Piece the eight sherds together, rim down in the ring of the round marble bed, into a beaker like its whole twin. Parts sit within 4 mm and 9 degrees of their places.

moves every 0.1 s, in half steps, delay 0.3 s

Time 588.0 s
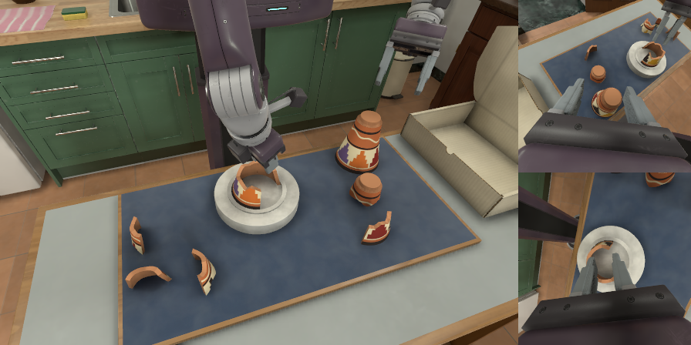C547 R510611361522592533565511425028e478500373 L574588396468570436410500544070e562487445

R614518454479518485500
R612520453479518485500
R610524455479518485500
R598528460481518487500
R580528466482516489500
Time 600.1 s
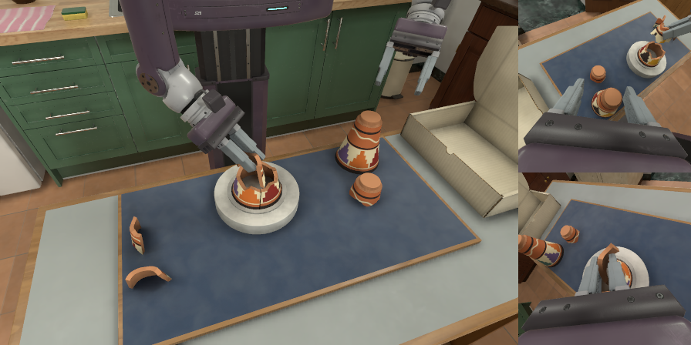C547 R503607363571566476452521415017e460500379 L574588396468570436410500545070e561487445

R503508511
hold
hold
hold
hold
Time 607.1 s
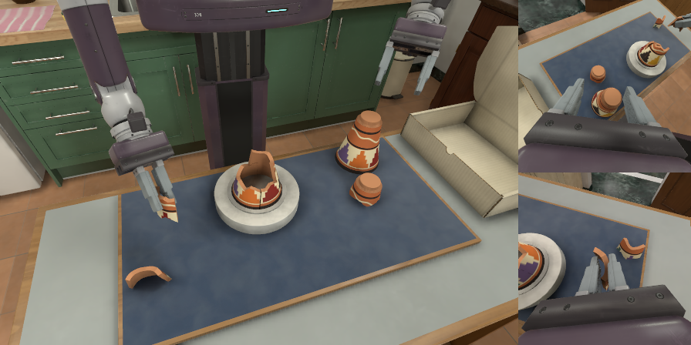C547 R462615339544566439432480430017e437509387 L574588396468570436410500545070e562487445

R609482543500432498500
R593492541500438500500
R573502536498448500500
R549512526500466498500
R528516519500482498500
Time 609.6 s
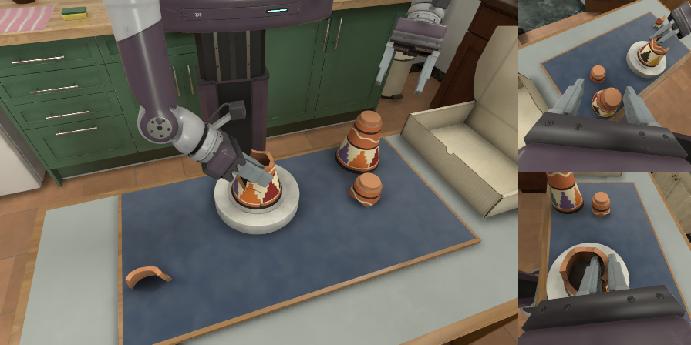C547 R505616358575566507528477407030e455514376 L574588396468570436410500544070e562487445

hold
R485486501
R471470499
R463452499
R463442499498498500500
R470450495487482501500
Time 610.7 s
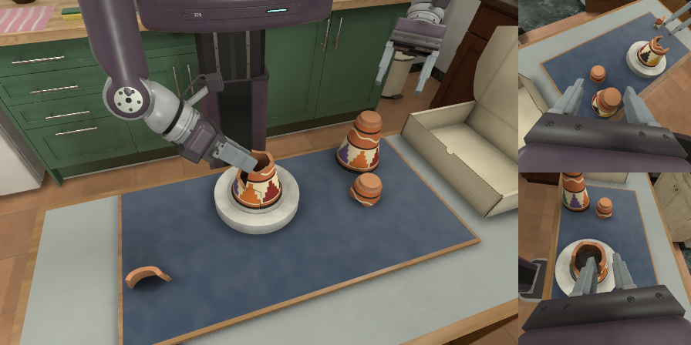C547 R495603356573568511544467416030e448502378 L574588396468570436410500544070e562487445

R467506474462442505500
R467508474464442506500
R466510471466440506500
R464512469466440506500e503506478
R462512468467440508500e505498470 Le502498499
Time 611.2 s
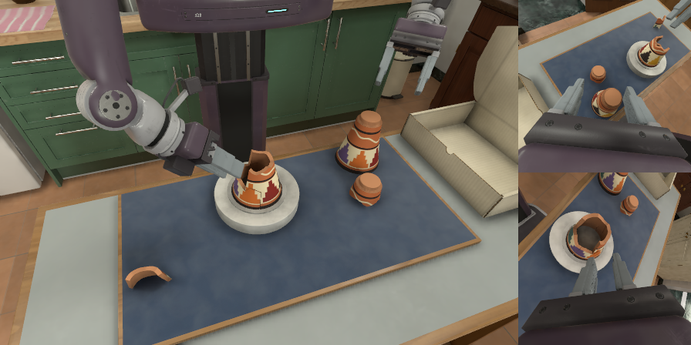C547 R487604349561577522578447467030e447504374 L574588396468570436410500544070e562487445

R462512468469440509500
R462514468471438507500
R461516468473438508500
R461516466473436510500
R461516466475436510500
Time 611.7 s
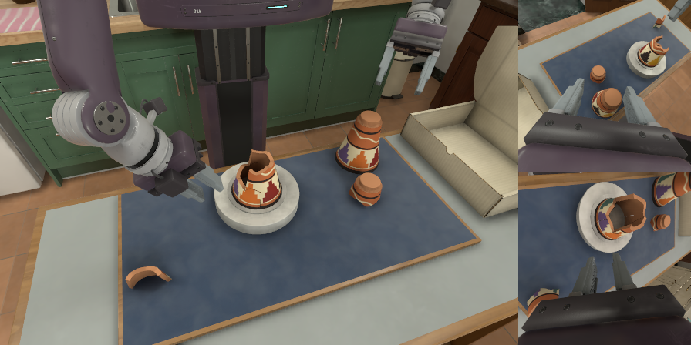C547 R477608340541587527582452531030e448506368 L574588395468570436410500545070e562487445

R461516466479436511500
R461516466480434514500
R463518466484434515500
R462518468486434515500
R462518468488434514500
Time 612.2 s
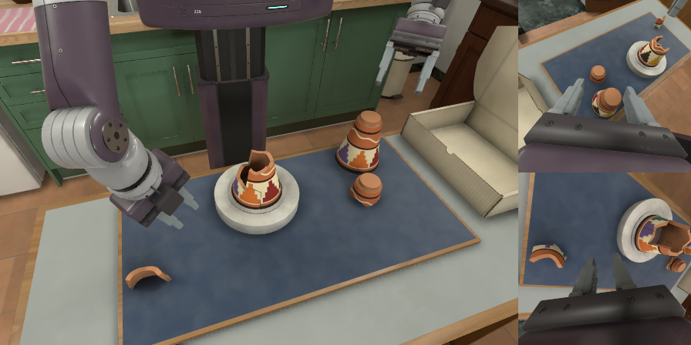C547 R466612330518595525550469581030e450512366 L574588396468570436410500544070e562487445

R463520466490434514500
R464522469494434517500
R466520471496434517500
R471518476498440516500
R478518482499450514500
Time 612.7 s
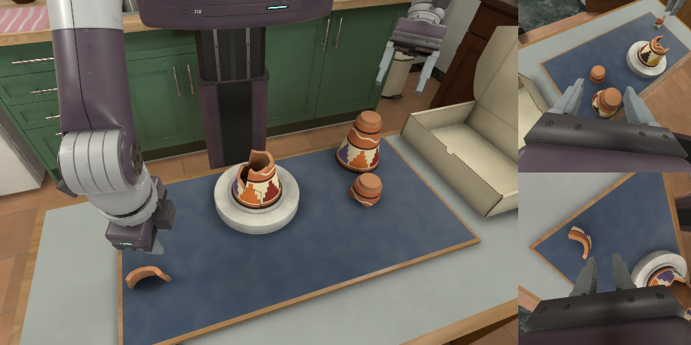C547 R457617321494598519500481598030e452518363 L574588396468570436410500544070e562487445

R486518488499466512500
R491516496500480508500
R494510499
R498502500498498500500
R499500504
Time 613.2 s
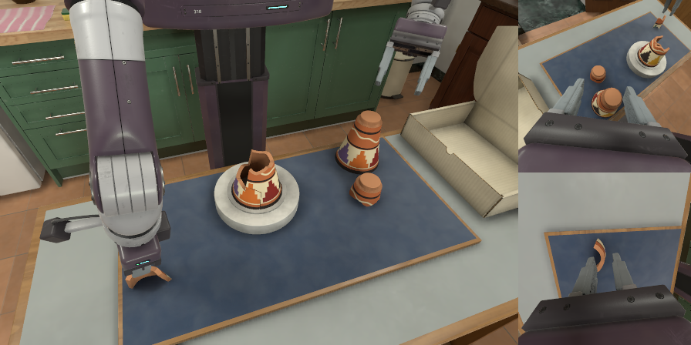C547 R450623314472596510454478586030e456527362 L574588396468570436410500544070e562487445

R499498504500500500500
R500498502
hold
R500502502
R497512503501502502500e504506491
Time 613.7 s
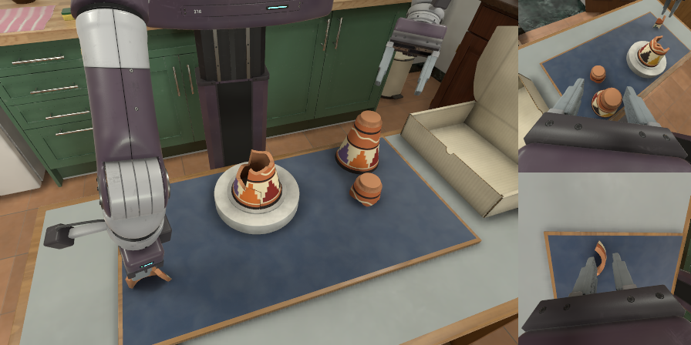C547 R450624314471595509452478585030e456527362 L574588396468570436410500544070e562487445

R495524503501504504500e506518485 Le500502500
R495534503
R493538502
R491534504500500500500
R493526504
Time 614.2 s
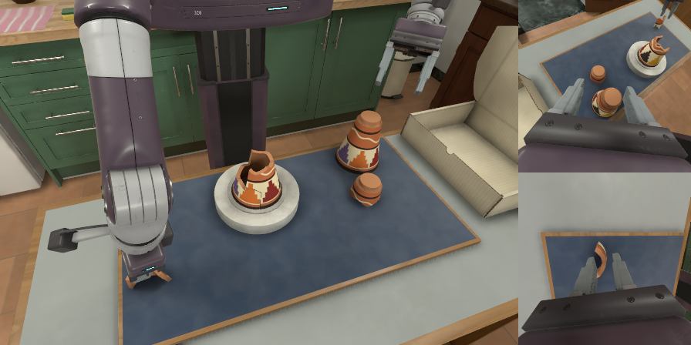C547 R449628314470595510454476586030e456531361 L574588396468570436410500544070e562487445

R495514503
R498504501498500500470
hold
hold
hold
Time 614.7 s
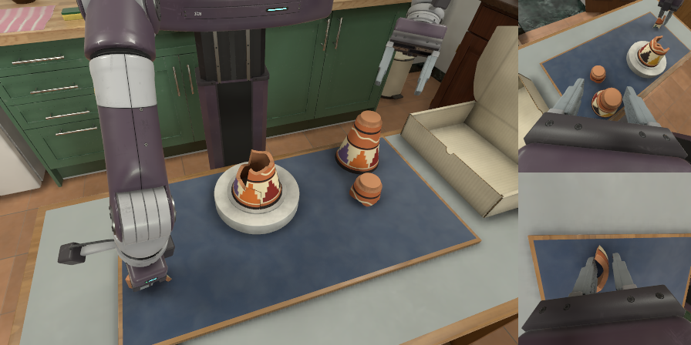C547 R448635314470595511455476586030e455537361 L574588396468570436410500544070e562487445

R500496502
R500482502
R501464502500498500500e504456491
R509442514500486500500e512418493 Le498500500
R519428531500470500500
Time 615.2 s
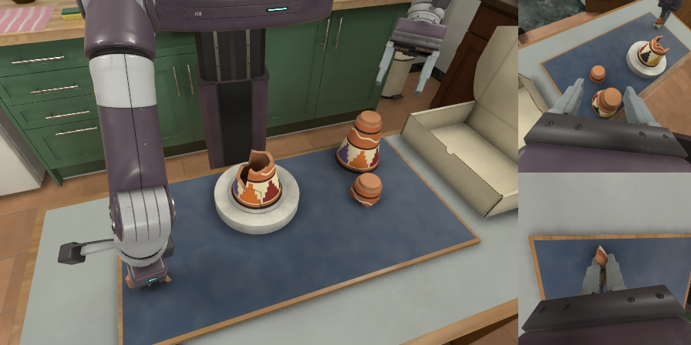C547 R448635315470595510455476586012e455535361 L574588396468570436410500544070e562487445

R536426554500452500500
R552436574502442500500
R562446583502438500500
R566454586502436499500
R567462588502438499500
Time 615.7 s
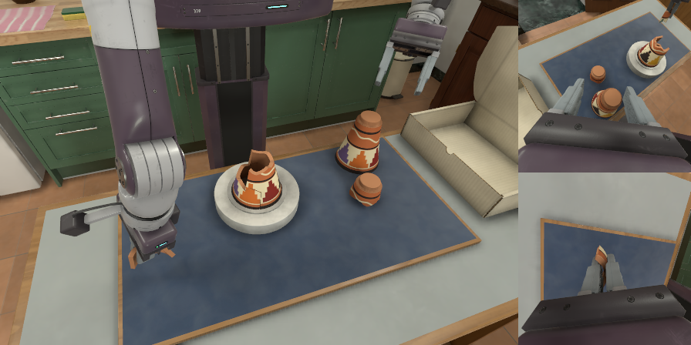C547 R452621321469595502437477574012e460513362 L573588395468570436410500545070e562487445

R569468589502438499500
R571476589502436499500
R573484588502436499500
R566494576504444499500
R557504561504454499500
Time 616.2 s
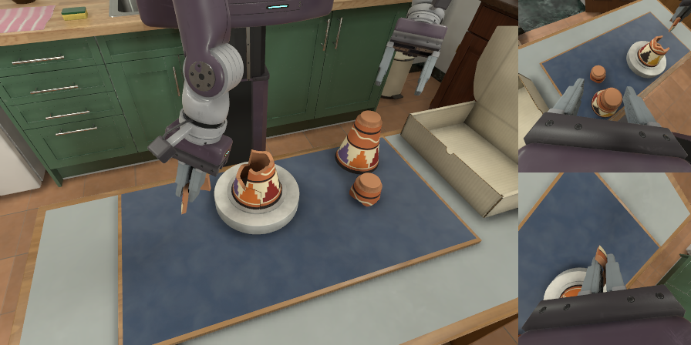C547 R472608346474595483405478521012e475490382 L574588396468570436410500545070e562487445

R542514539502470499500
R526518521500486498500
R513512507
hold
hold
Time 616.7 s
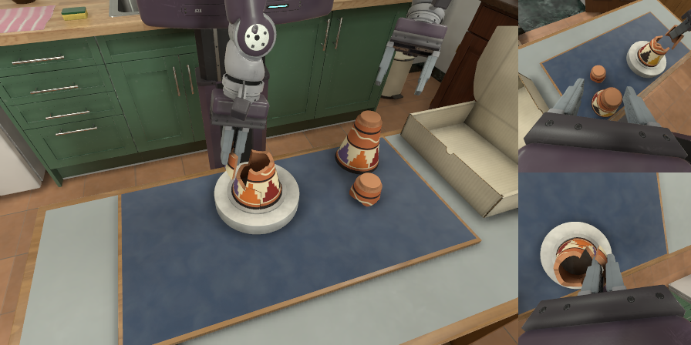C547 R488609362482595476404478481012e483489392 L574588396468570436410500545070e562487445

hold
R501510502500496498500
R506520501500492498500
R508522500500494498500
R508520500
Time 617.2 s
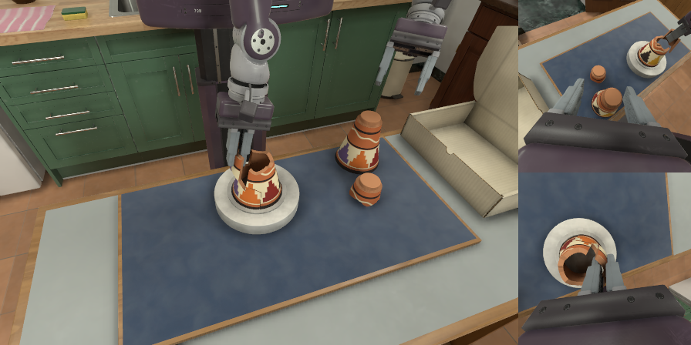C547 R489610362484596476404478480012e483490392 L574588396468570436410500544070e562487445

R506514499
R504510501
R501508502
R498506501
hold
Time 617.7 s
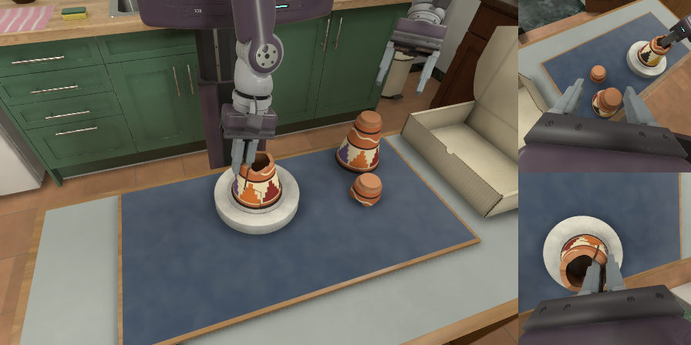C547 R492616362485596476405479477012e485495391 L574588396468570436410500544070e562487445

R498500501500498500513
hold
R498498501500500500500
hold
hold
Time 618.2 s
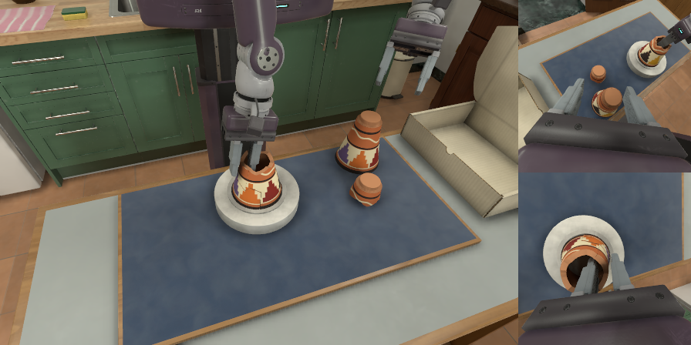C547 R492617362485596475405479476025e485496391 L574588396468570436410500544070e562487445

hold
R499480504
R502460509
R503442513
R507434512500498498514
R523442508504484491500
